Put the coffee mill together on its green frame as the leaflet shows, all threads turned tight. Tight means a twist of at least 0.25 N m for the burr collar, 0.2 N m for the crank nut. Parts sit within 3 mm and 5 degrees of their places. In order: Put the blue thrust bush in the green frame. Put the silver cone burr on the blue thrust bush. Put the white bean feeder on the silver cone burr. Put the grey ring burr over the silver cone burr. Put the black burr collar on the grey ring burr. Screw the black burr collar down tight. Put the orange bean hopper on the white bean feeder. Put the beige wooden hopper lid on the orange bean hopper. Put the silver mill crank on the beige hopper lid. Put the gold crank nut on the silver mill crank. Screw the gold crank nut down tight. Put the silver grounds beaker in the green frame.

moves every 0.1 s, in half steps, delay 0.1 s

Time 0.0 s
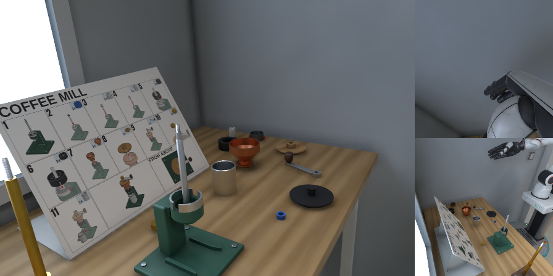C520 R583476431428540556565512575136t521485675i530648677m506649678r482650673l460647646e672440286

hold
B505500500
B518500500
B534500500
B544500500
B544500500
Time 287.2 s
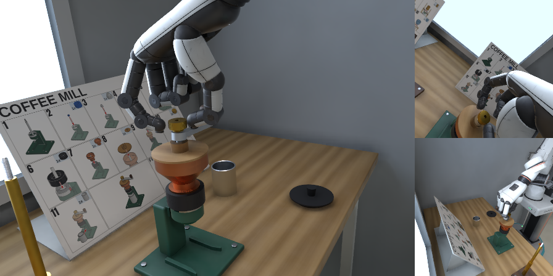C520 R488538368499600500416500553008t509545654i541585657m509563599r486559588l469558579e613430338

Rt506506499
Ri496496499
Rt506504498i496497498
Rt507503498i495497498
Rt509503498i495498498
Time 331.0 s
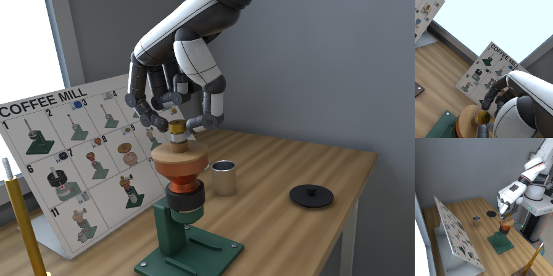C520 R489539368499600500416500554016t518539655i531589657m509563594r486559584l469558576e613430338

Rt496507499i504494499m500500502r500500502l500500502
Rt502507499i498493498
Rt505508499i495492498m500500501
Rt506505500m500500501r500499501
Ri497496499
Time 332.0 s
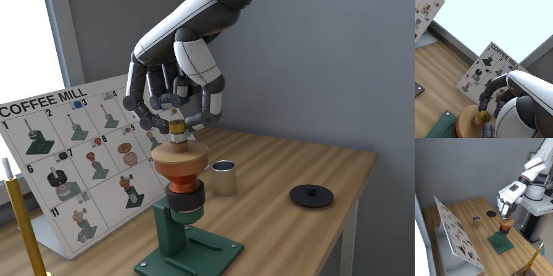C520 R489539368499600500415500553005t514546655i534582657m509563598r486558588l469558579e613430338

Rt510504498i495497498
Ri496496498m500500501
Rt505505498
Rt504501499i499499499
Rt503497500i500504500
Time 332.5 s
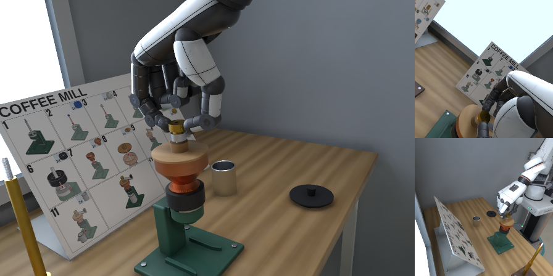C520 R489539368499600500415500553010t521543655i526585657m509563599r486558589l469558580e613430338

Rt503495500i500505500
hold
Rt500498500
hold
hold
Ri500501500m500500501
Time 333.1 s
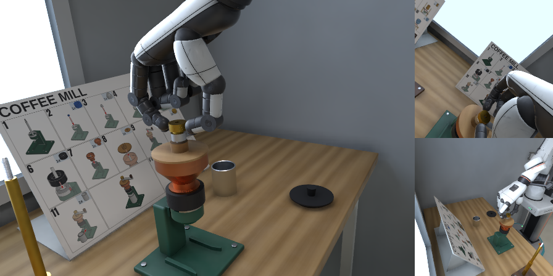C520 R489539368499600500416500554017t524538655i525590657m509563599r486558589l469558580e613430338

Rt500502500i499503500m500499505r500500503l500499502
Rm500499506r500498504
R503496501t500501500i499502500r500500503l500500502
R504482499t499496500i499505499r500500503l500500502
R506466498
R505460496499500498500
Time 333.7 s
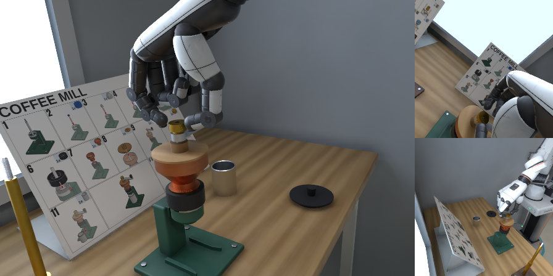C520 R489537367499600500416499554020t524538655i524596656m509562605r486557593l469557583e614430338

R505462496t500499500l501499501
R502476499
R503492501
Rl500499501
hold
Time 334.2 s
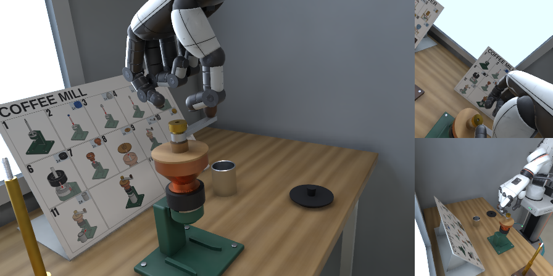C520 R489530367500600500415500553023t524536655i524598656m509562605r486557594l470556584e617429338

hold
Rt500498504i500504506m499500504
Rt500486516i501519518m498505528l501500500
Rt501468521i503537521m498535559
Rt501457515i506540512m500568562
Rt499467504i508526502m502577538
Rt497484499i507507500m502545511
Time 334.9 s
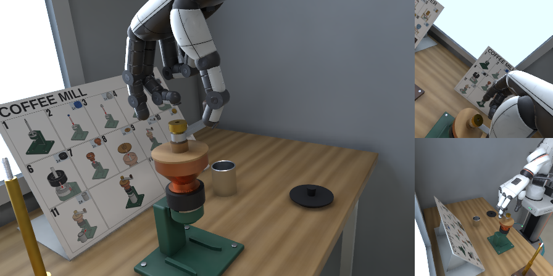C520 R489531367500600500416500553093t524503677i527637679m507597667r486557594l470555585e616429338

Rt497493498i504504499m501523500
hold
hold
R502498499502496499500t500506501i500496501m500497500
R502498499502488499500t500512501i500489501m500490500
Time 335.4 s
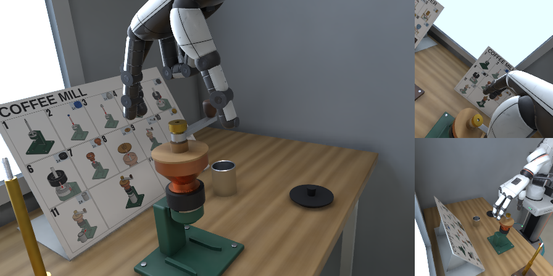C520 R489531367500600500416500553136t521485675i534648677m509649678r486557594l470555585e616429338

R502500499500478500500t500516501i500486501m500487500
R504500500498472501500t500513500i500489499m500487500
R504500500498470501500t500512500i500489499m500487500
R503500501500466500500t500513500i500488500m500487500
R503500501500466500500t500514500i500486500m500488500
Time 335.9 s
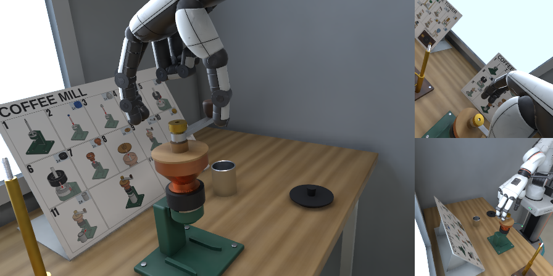C520 R489531367501600500406500535104t521505677i533630678m509631678r486557594l470555585e617429338

R503500501498466501500t500512500i500487500m500488500
R503500501498468501500t500510500i500488500m500488500
R503498501498472501500t500509500i500488500m500488500
R503498501498480501500t500509500i500488500m500488500
R503498501499486503500t500509500i500495500m500489500
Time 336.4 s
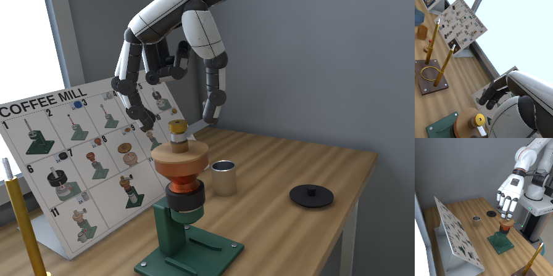C520 R489531367501600501400501504065t521523677i533609678m509611678r486557594l470555585e615429340

Rt500507500i500496500m500496500
R502498499498498501500t500502500i500497500m500497500
Rt500499500i501500500m500499500
Rt500503499i500499500m500497500r500500498l500500499
Rt500502500m500499500r500500499l500501500
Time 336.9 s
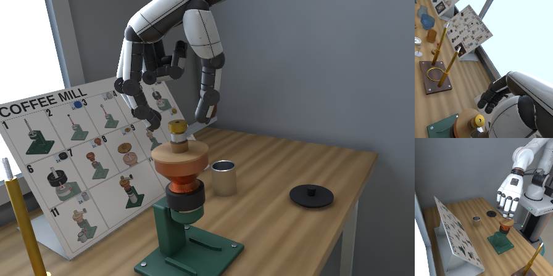C520 R489531367500600501400500497048t521531677i534601678m509601678r486557594l470555585e615430340

Rt500503500l500500499
Rt500507499i500496499m500497499r500500497l500500498
Rt500499500i500499500m500500501r500500501l500500501
Rt500498500m500501500
Rt500496501i500502501
R503498501
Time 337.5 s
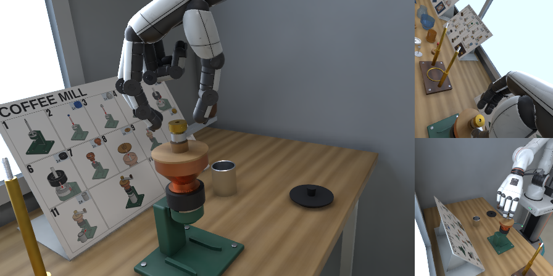C520 R489531367500600501400500498045t521533677i534600678m509600677r486557594l470556585e615430340

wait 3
R503506501t500506500i500494500m500496501
R503512503
R503514503499500498500m500495500
R503510501t500504499i500498499m500498499r500500499l501500499
R503506501t499500500i500500499m500499500l501500500
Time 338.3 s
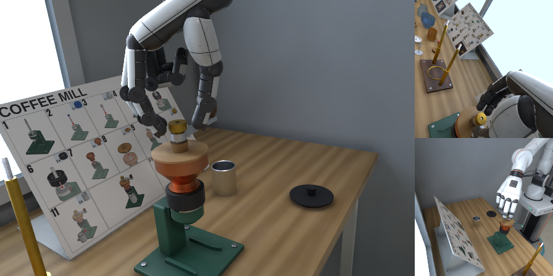C520 R489534367501600500400501498034t522539677i534594678m509595678r486557594l470556585e614430341

Rt500499500i500501500
hold
Rt500502500i500499501m500497500
Rt500505500i500496500m500494500
Ri500495500
Rt500504500i500494500m500494500
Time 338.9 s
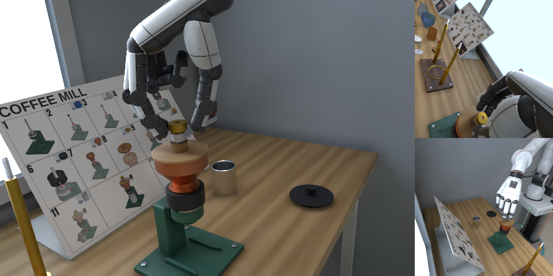C520 R489534367501600500400501498028t521542677i534592678m509590678r486557593l470556585e613430341

Rt500504500i500495500m500494500
Rt500504500i500494500m500494500
Rt500504500i500499500m500500499
Rt500501499i500498499m500497498
Rt500505499i499497499m500495498r500500498l500500498
Rt500504499r500500496l500500496
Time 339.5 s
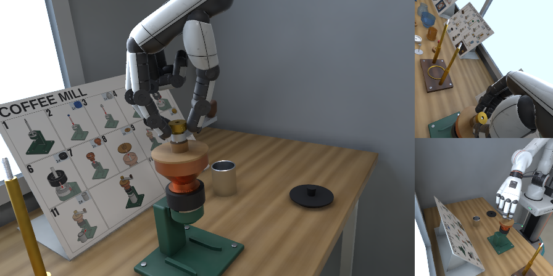C520 R489534367501600500400501498019t522546676i534587678m509587678r486557593l470556585e613430341

Rr500500496
Rt500505498r500500496l501501496
Rt501506498i500496499r500500496l501501496
Rm500495498r500500496
Rr499501496l500501497
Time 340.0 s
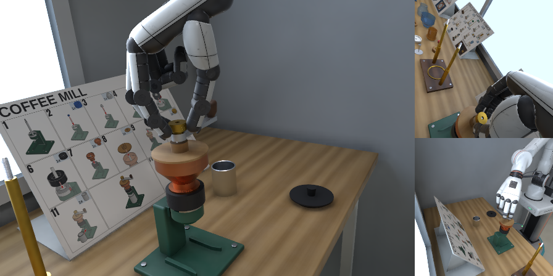C520 R489534367501600500400501498018t522547676i534586678m509586679r486557587l470557578e613430341

Rt501509497i499495498m500493497r499501496l500501497
R506498500t502520494i498489496m499488495r499502498
R508498499t503532488i497483494m499483492r500502498
R509498501500508500500t504534487i497482493m499481491r500502498l500501498
R508498499500516500500i496481493
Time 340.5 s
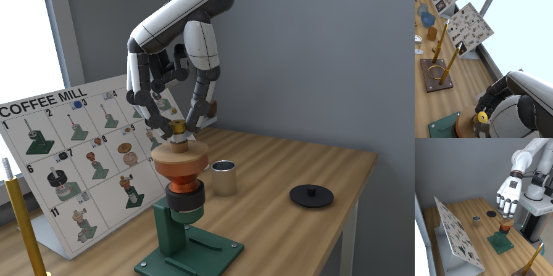C520 R489535367500600500400500498015t521549676i534586678m509586678r486559582l469558575e613430341

R508498499500518500500m499480491r499502498l500501498
R506498500500518500500
R506498500500518500500
R507498502500520500500
R507498502499520498500
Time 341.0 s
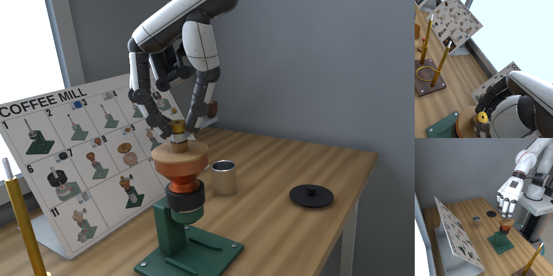C520 R489534367500600500401500513015t520550676i534585678m510587679r485561580l469559573e616429340

R507498502499518498500
R507498502502518499500
R507498502502520499500
R507498502499520498500t508532487m497478490r500501499
R508498503499520498500
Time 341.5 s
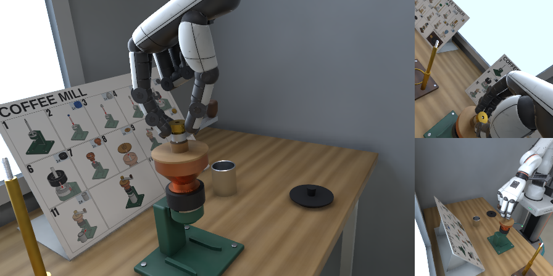C520 R489534366500600500405500532015t519550676i534585678m510587679r485561580l469559573e617429339

R508498503502520499500
R506496504502518499500
R506496504502514499500
R506496504500510500500
R506496504499508498500
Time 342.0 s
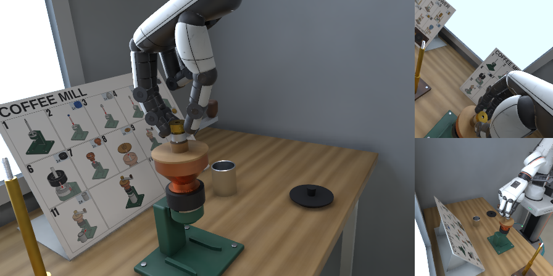C520 R490535366500600500411500545013t519550675i535585678m507584678r486561580l469559572e616429338

R506496504501508497500
R506496504502508499500t510531487i496481493m501481491
R506496504500508500500
R506496504500508500500
R505496502502508499500
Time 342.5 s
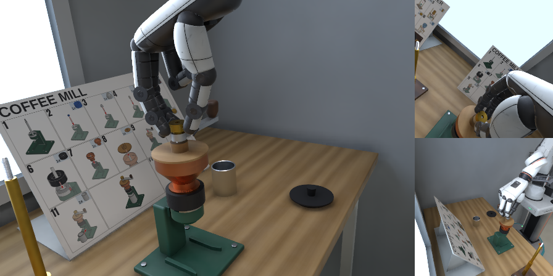C520 R490535367500600499414500550013t520550675i536585678m508585678r486561580l469559572e616429338

R505496502502508499500
R505496502499508498500
R506496504499508498500
R506496504500510500500
R505496502500514500500t509531487i494480492
